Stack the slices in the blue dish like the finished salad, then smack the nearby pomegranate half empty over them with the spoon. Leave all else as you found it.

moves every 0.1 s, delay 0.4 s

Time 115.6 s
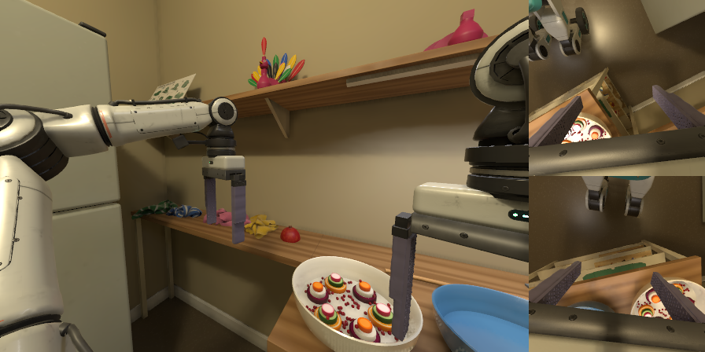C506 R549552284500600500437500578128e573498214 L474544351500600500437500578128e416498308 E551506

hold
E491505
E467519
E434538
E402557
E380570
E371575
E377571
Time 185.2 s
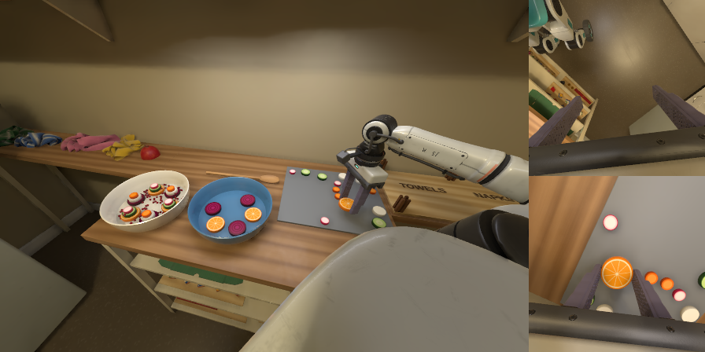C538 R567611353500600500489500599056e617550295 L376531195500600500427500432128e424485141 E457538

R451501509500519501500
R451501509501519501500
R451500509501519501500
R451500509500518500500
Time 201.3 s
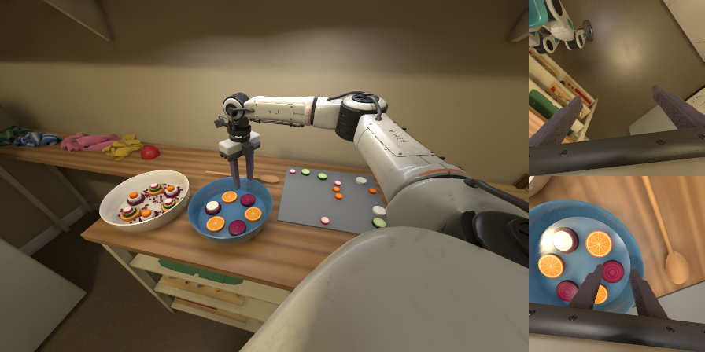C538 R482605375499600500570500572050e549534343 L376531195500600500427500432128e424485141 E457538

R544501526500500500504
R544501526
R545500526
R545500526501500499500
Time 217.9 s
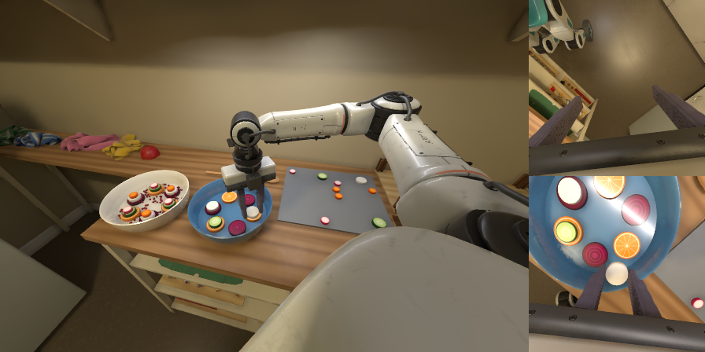C538 R487606339501600501592499540039e563533341 L376531195500600500427500432128e424485141 E457538

hold
R500500500 L500500499
R500501500
R500509500
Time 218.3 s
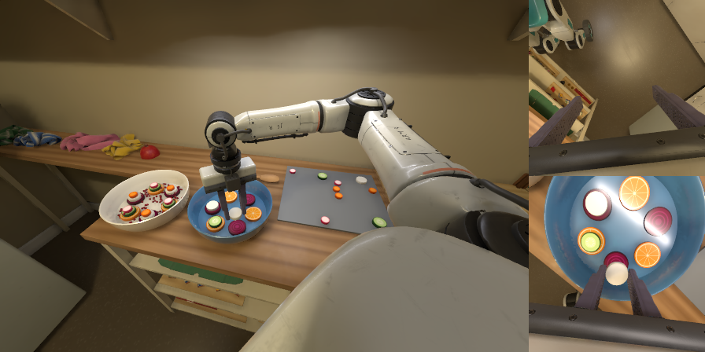C538 R477605337501600500591499541039e551532343 L376531195500600500427500432128e424485141 E457538

R501518500 L500500501
R501525500
R501527499
R500521499500500501500
R500513500500500501510
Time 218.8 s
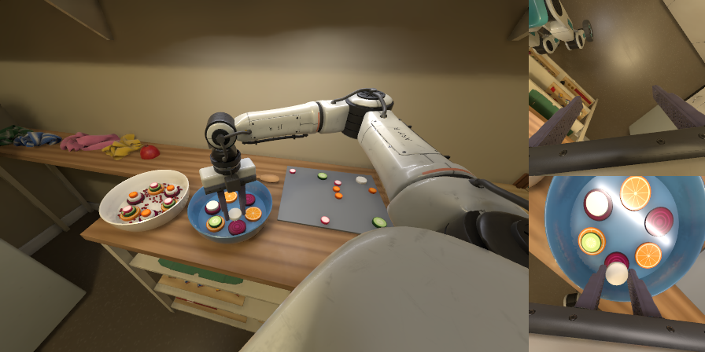C538 R476607337500600500591499541039e551533343 L376531195500600500427500432128e424485141 E457538

R501506500500500500506
hold
hold
R500498500
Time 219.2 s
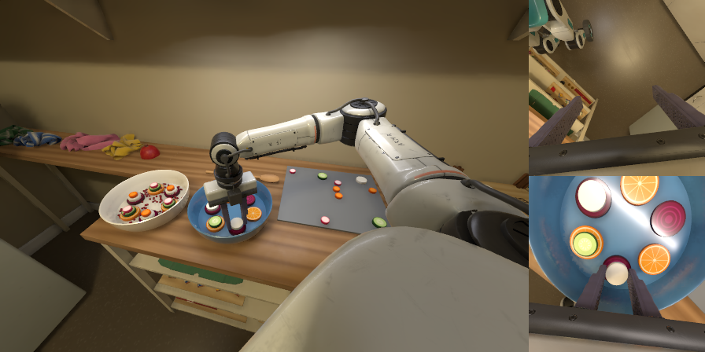C538 R477618337500600500591500541039e550538343 L376531195500600500427500432128e424485141 E457538

R500492500
R500484501
R502472502
R505465504500500500503
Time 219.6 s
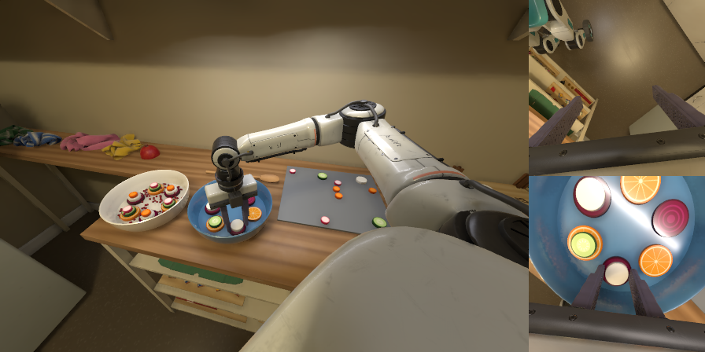C538 R477619337500600500591500541045e550538343 L376531195500600500427500432128e424485141 E457538

R517473513
R529486523e529495496
R537495529e537497493
R540499531500500500504
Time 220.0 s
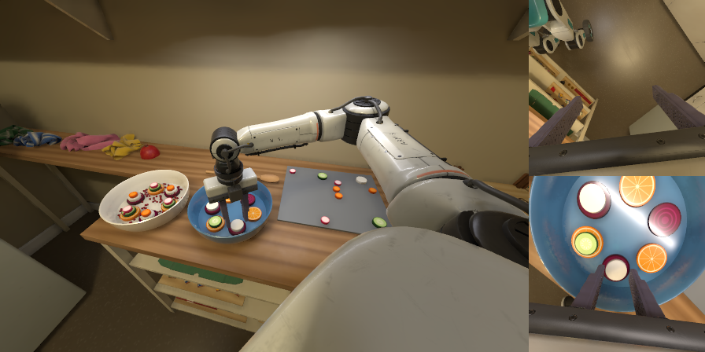C538 R477612337500600500591500541045e552536343 L376531195500600500427500432128e424485141 E457538

R541500531
R540500532500500499505
R541501532500500499500
R541501532500500500507
